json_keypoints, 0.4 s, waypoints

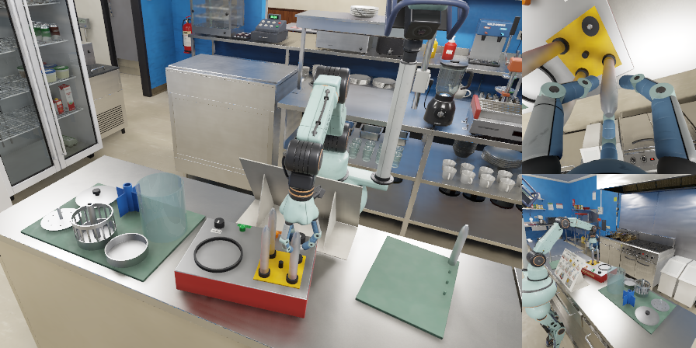R 589 59 221, 0 0 -100, 74 67 0, 32, tips 0 -24 146, 21 12 147, -20 12 146. Base. Camera 1302 254 852, -80 -33 -50, -40 91 3
{"arm": {"points": [588.5, 59.1, 341.1, 569.4, 42.1, 221.0, 607.8, 76.8, 221.1], "thumb": [0.0, -23.9, 146.2], "index": [21.0, 12.2, 146.9], "middle": [-20.5, 11.6, 146.3]}, "base": [0.0, 0.0, 0.000]}

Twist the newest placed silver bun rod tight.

{"arm": {"points": [588.5, 59.2, 341.0, 573.1, 38.8, 221.0, 604.1, 80.3, 221.1], "index": [20.8, 12.2, 146.9], "middle": [-20.9, 12.2, 145.8]}, "base": [-0.2, 0.0, 0.000]}
